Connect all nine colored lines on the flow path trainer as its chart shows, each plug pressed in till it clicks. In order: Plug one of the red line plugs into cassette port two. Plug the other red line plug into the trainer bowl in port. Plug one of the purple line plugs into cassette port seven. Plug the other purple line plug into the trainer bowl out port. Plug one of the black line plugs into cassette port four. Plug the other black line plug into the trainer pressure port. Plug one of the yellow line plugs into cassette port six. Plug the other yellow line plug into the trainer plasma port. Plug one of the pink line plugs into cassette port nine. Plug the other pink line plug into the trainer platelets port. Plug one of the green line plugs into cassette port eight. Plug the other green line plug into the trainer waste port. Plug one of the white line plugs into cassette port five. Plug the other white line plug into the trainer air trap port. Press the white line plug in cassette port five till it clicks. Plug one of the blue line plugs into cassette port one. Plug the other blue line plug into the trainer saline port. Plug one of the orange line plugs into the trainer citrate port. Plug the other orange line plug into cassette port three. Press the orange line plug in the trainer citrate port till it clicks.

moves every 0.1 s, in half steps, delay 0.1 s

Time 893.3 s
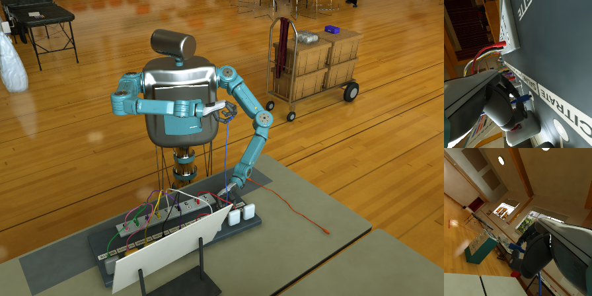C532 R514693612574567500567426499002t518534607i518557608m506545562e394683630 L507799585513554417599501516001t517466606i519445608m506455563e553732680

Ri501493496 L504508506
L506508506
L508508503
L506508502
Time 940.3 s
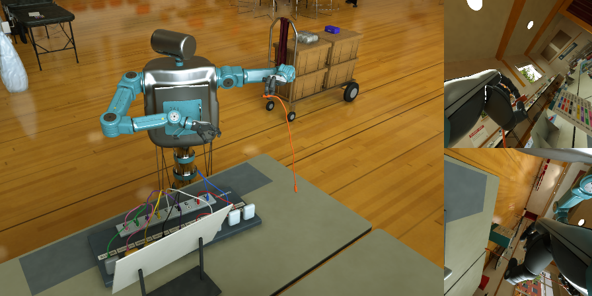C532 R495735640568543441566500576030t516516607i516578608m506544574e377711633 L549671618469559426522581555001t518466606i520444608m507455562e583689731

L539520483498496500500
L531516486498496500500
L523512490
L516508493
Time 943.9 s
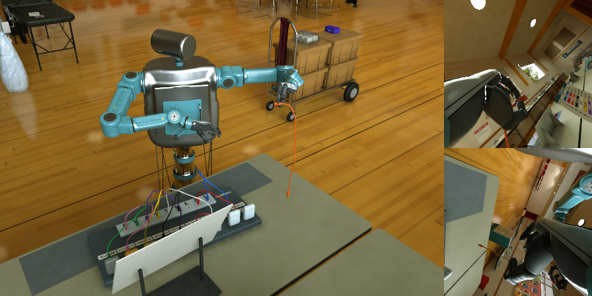C532 R495735640568543441566500576030t516516607i516578608m506544574e377711633 L561677613471558424520582554001t519466606i520444608m507455562e583689731

L479488509500506504500
L471484512502508504500
L465480514502508504500
L457476517504510504500
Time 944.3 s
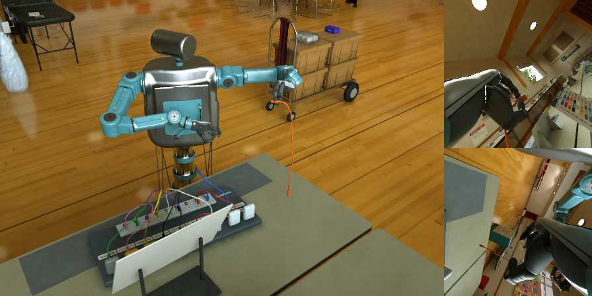C532 R495735640568543441566500576030t516516607i516578608m506544574e377711633 L556675615466557425520582554001t519466606i520444608m507455562e583689731

L451474519504512506500
L444468524506512504500t501491496i501509494
L434464527506512502500t501490495i501510493
L426460529504512500500t501488494i501511492
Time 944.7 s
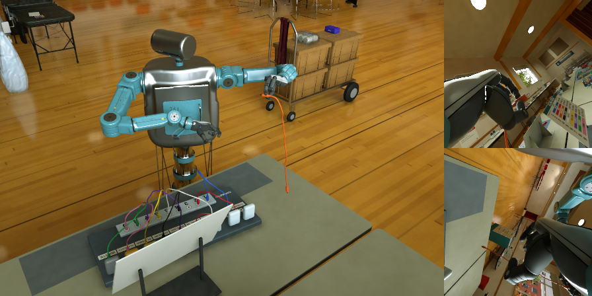C532 R495735640568543441566500576030t516516607i516578608m506544574e377711633 L546669619459559430522581555001t519466606i520444608m507455562e583686731

L420458532504512500500t502487494i501513492
L414454536504510500500t502486493i502514491e494460498
L410452536504508498500i503513491e490446501
L416454534504506496500e486438503
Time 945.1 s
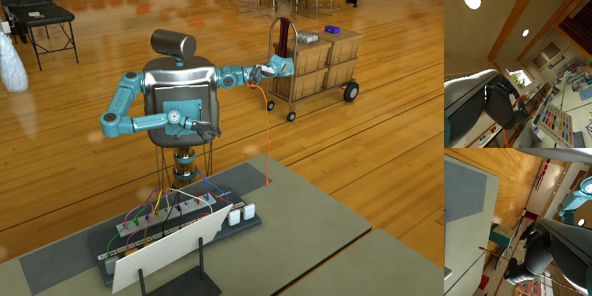C532 R495735640568543441566500576030t516516607i516578608m506544574e377711633 L529660626454561436526579556001t519465606i519444608m507455562e582679730

L422458531504504496500e482434507
L430464529502502496500
L438468526502500494500
L445472522499498492500
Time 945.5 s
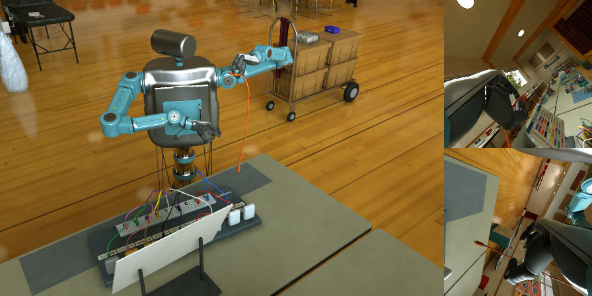C532 R495735640568543441566500576030t516516607i516578608m506544574e377711633 L514652631454564438530576557001t519465606i519444608m507455562e578665732

L453476519500498494500
L461480517498498494500t501488494i503512492
L469484512498496496500t500490495i502510493
L477488510498496496500t500494498i501507496
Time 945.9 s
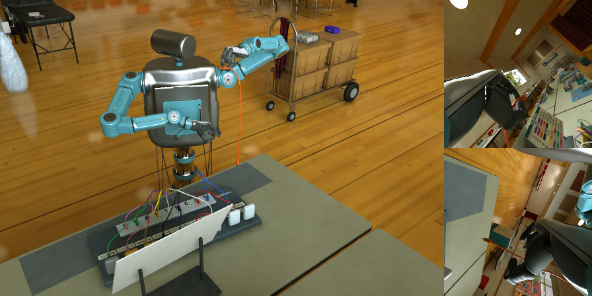C532 R495735640568543441566500576030t516516607i516578608m506544574e377711633 L502646636459566438533575557001t519465606i519444608m507455562e572653735

L482490507i501506496
L490494505498498498500
hold
hold
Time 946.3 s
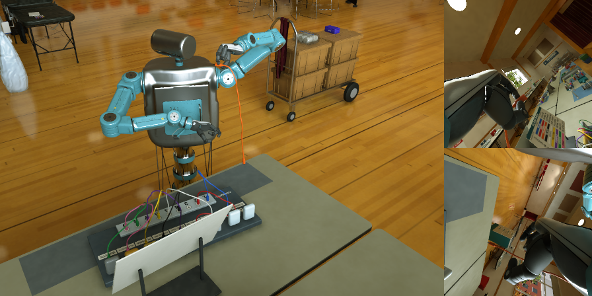C532 R495735640568543441566500576030t516516607i516578608m506544574e377711633 L498645638461566436534575557001t519466607i519444608m507455562e567647739

hold
R500500500500498500500
hold
hold
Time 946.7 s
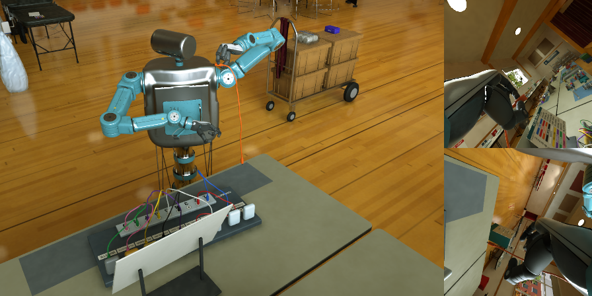C532 R495735640569543441565500576030t516516607i516578608m506544574e377710633 L498644638462566435534575557001t519466607i519444608m507455562e567646739

R498500502500500502500
hold
R500500500
hold
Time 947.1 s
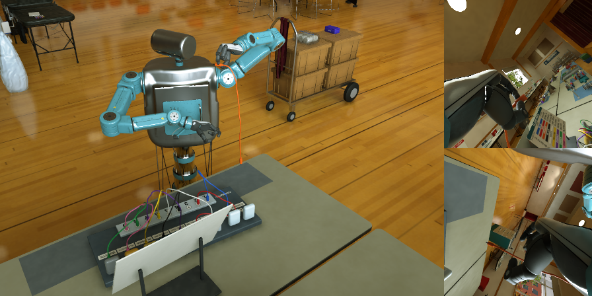C532 R495735640568543441565501576030t516516607i516578608m506544574e377710633 L498644638462566435534575557001t519466607i519444608m507455562e567646739

hold
hold
hold
hold
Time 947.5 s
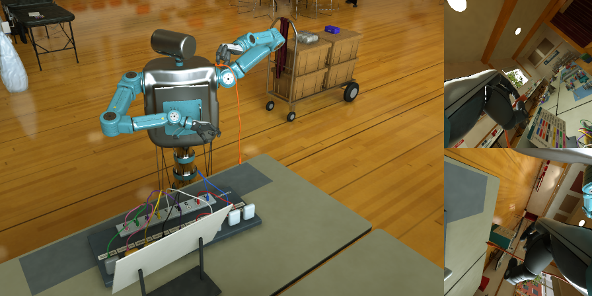C532 R495735640568543441565501576030t516516607i516578608m506544574e377710633 L498644638462566435534575557002t519466607i519444608m507455562e567646739

hold
hold
hold
hold
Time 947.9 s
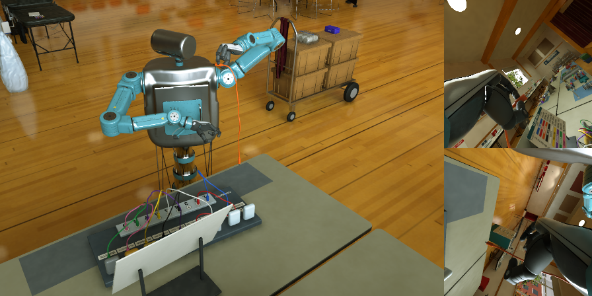C532 R495735640568543441565501576030t516516607i516578608m506544574e377710633 L498644638462566435534575557002t519466607i519444608m507455562e567646739

hold
hold
hold
Lt499493497
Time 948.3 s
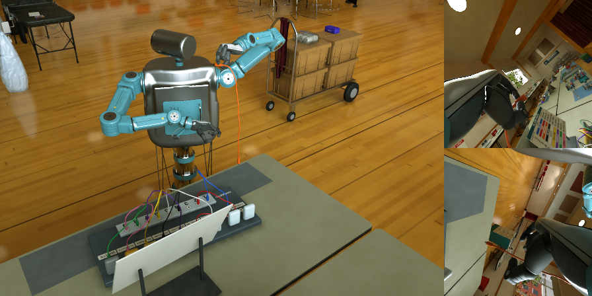C532 R495735640568543441565501576030t516516607i516578608m506544574e377710633 L498644638462566435534575557002t519466607i519444608m507455562e567646739

hold
hold
hold
hold
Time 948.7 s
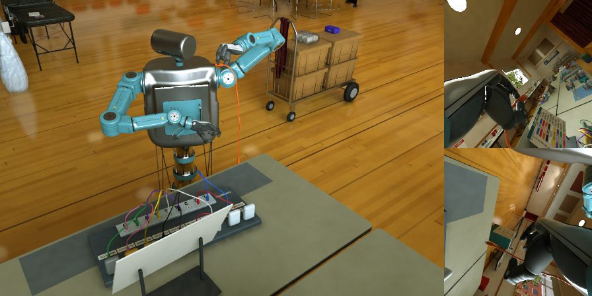C532 R495735640568543441565501576030t516516607i516578608m506544574e377710633 L498644638462566435534575557001t518466607i518444608m507455562e567646739

hold
hold
hold
hold
hold
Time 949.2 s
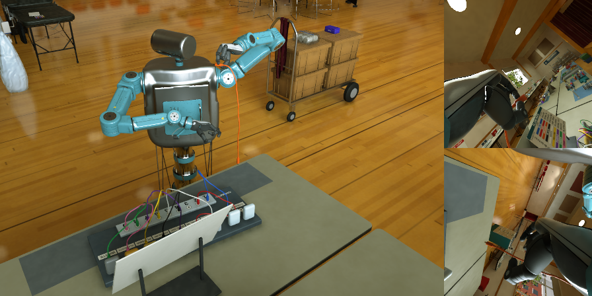C532 R495735640568543441565501576030t516516607i516578608m506544574e377710633 L498644638462566435534575557001t518466607i518444608m507455562e567646739

hold
hold
hold
hold
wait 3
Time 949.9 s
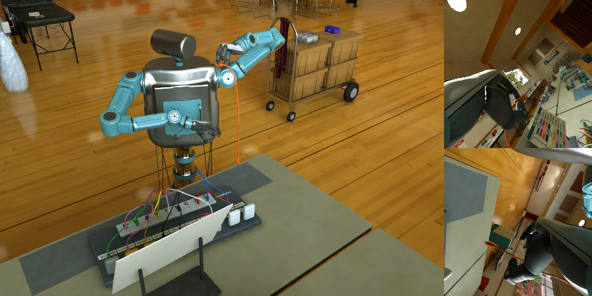C532 R495735640568543441565501576030t516516607i516578608m506544574e377710633 L498644638462566435534575557001t518466607i518444608m507455562e567646739

hold
hold
hold
hold
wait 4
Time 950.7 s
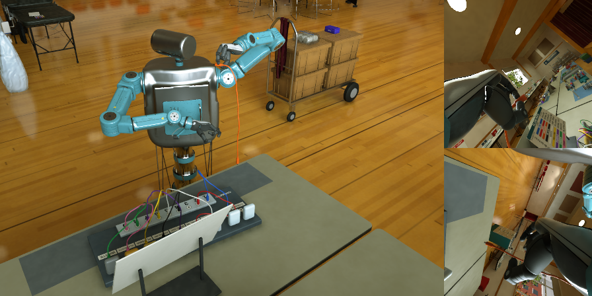C532 R495735640568543441565501576030t516516607i516578608m506544574e377710633 L498644638462566435534575557001t518466607i518444608m507455562e567646739

hold
hold
hold
hold
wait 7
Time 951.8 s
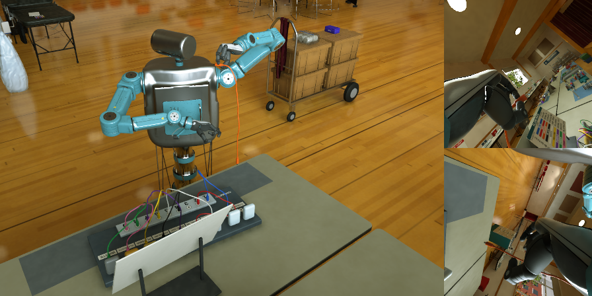C532 R495735640568543441565501576030t516516607i516578608m506544574e377710633 L498644638462566435534575557001t518466607i518444608m507455562e567646739

hold
hold
hold
hold
hold
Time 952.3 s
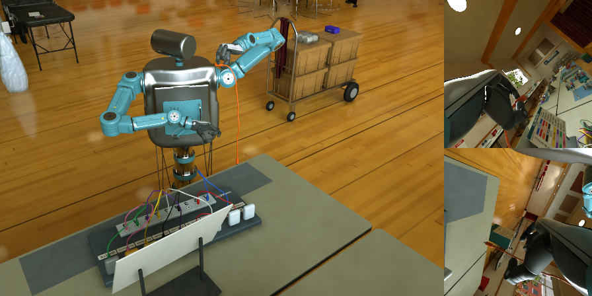C532 R495735640568543441565501576030t516516607i516578608m506544574e377710633 L498644638462566435534575557001t518466607i518444608m507455562e567646739

hold
hold
hold
hold
hold
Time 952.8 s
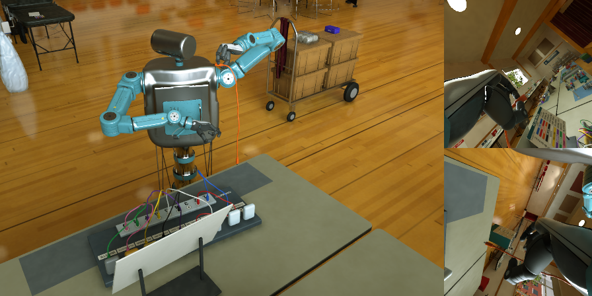C532 R495735640568543441565501576030t516516607i516578608m506544574e377710633 L498644638462566435534575557001t518466607i518444608m507455562e567646739

hold
hold
hold
hold
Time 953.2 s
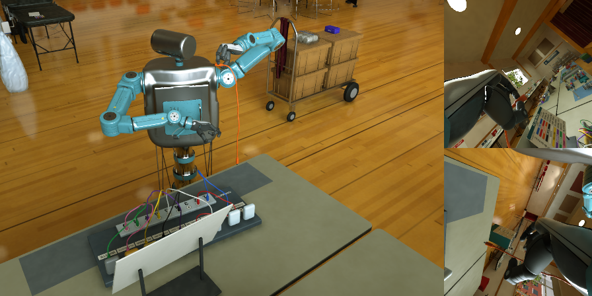C532 R495735640568543441565501576030t516516607i516578608m506544574e377710633 L498644638462566435534575557001t518466607i518444608m507455562e567646739

hold
hold
hold
Lt499494497i502507496
L502500500
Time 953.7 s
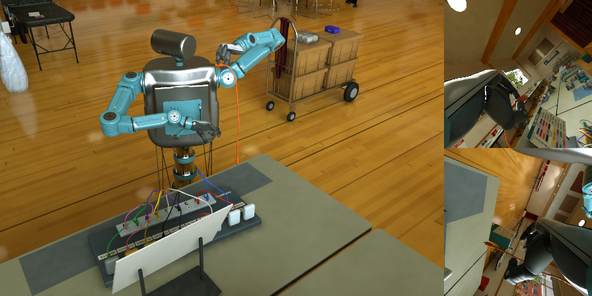C532 R495735640568543441565501576030t516516607i516578608m506544574e377710633 L498644638462566435534575557001t518466607i518444608m507455562e567646739

L518500493500494500500
L547498483500484500500
L583498476500474498500
L613498474500466498500
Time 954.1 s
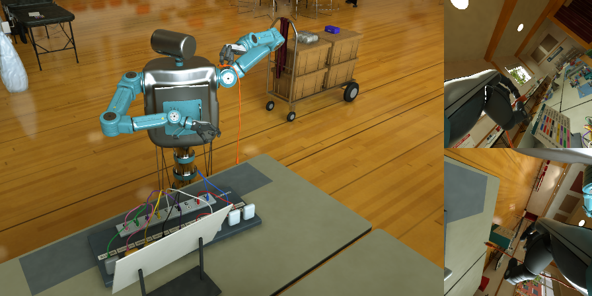C532 R495735640568543441565500576030t516516607i516578608m506544574e377710633 L505644635467566433529575559001t518465606i520444608m507455562e567646741

L625500477500464500500e496510534
L613500486500466500500t500492496i500509495
L582500494500474500500t501490495i501510494
L544500499t501489494i502512493
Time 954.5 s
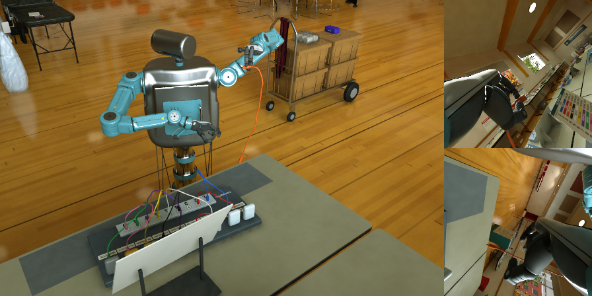C532 R495735640568543441565500576030t516516607i516578608m506544574e377710632 L527644632482566427516575564001t517465606i519444608m507455562e567649747

Lt501487493i503513491
R500500500 Lt500492496i501509494
Lt500494497i502507496
hold
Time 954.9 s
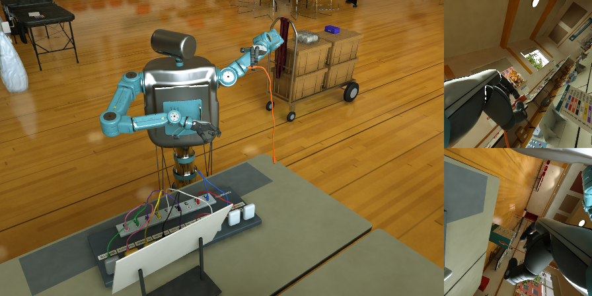C532 R495735640568543441565501576030t516516607i516578608m506544574e377710632 L533645631486566426512575565001t518465606i519444608m507455562e567650748

L500500500500498500500i501507496
hold
hold
hold
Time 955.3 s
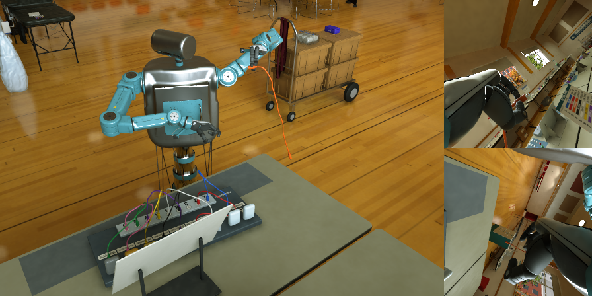C532 R495735640568543441565501576030t516516607i516578608m506544574e377710633 L533644631486566426512575565001t518466606i519444608m507455562e566649749

hold
hold
hold
hold
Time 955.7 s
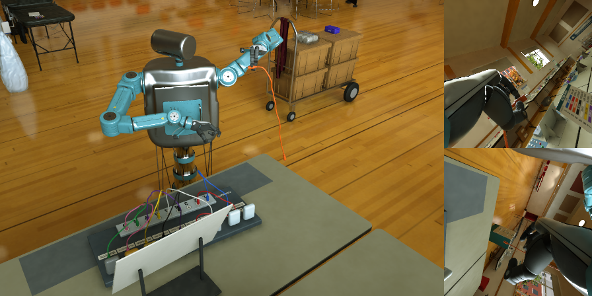C532 R495735640568543441565501576030t516516607i516578608m506544574e377710632 L533644631486566426512575565001t518466606i519444608m507455562e566649749

hold
hold
hold
hold
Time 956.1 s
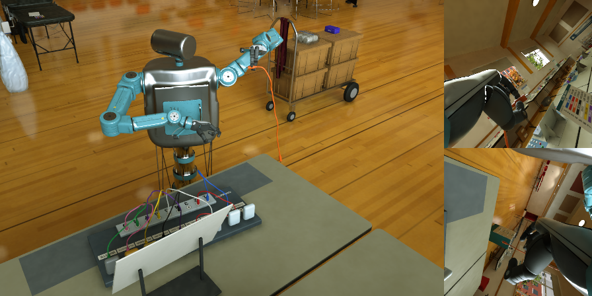C532 R495735640568543441565501576030t516516607i516578608m506544574e377710632 L533644631486566426512575565001t518466606i519444608m507455562e566649749

hold
hold
hold
hold
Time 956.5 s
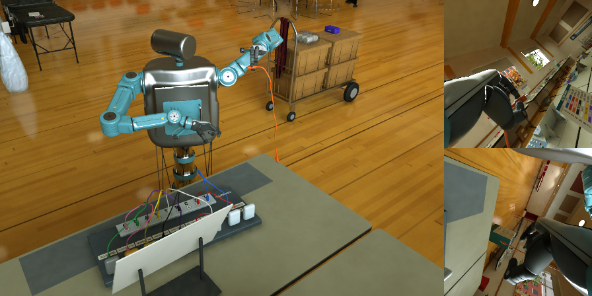C532 R495735640568543441565501576030t516516607i516578608m506544574e377710632 L533644631486566426512575565001t518466606i519444608m507455562e566649749

hold
hold
hold
hold
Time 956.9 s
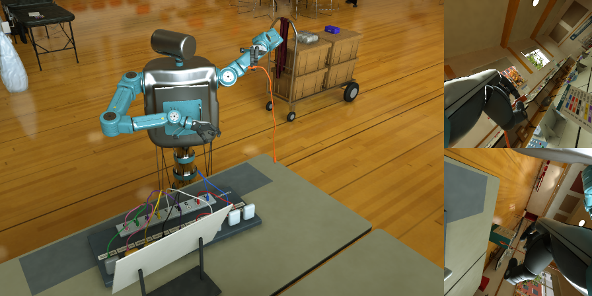C532 R495735640568543441565501576030t516516607i516578608m506544574e377710633 L533644631486566426512575565001t518466606i519444608m507455562e566649749

hold
hold
hold
hold
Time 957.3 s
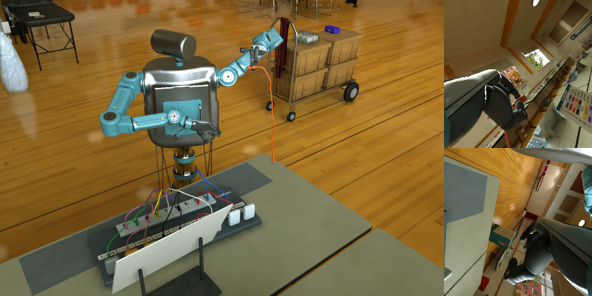C532 R495735640568543441565501576030t516516607i516578608m506544574e377710633 L533644631486566426512575565001t518466606i519444608m507455562e566649749

hold
hold
hold
hold
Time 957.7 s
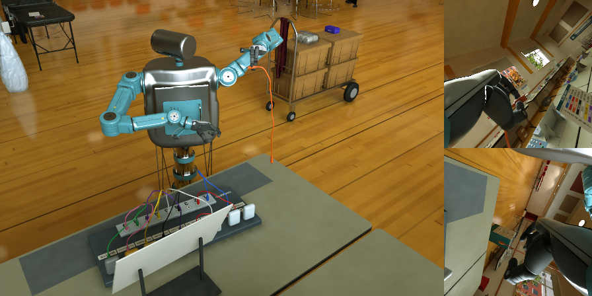C532 R495735640568543441565501576030t516516607i516578608m506544574e377710633 L533644631486566426512575565001t518466606i519444608m507455562e566649749

hold
hold
hold
hold
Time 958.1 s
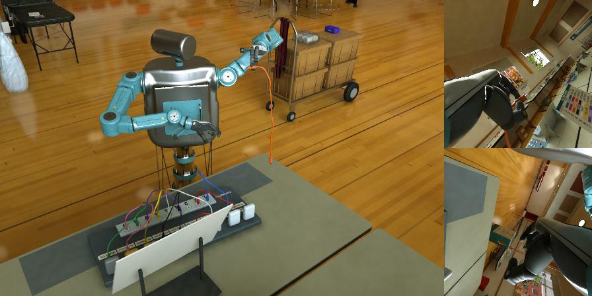C532 R495735640568543441565501576030t516516607i516578608m506544574e377710633 L533644631486566426512575565001t518466606i519444608m507455562e566649749

hold
hold
hold
hold
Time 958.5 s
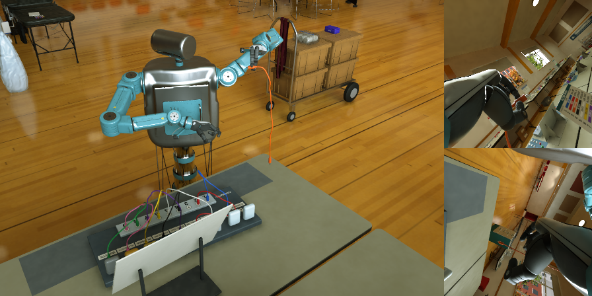C532 R495735640568543441565501576030t516516607i516578608m506544574e377710633 L533644631486566426512575565001t518466606i519444608m507455562e566649749

hold
hold
hold
Lt502494497
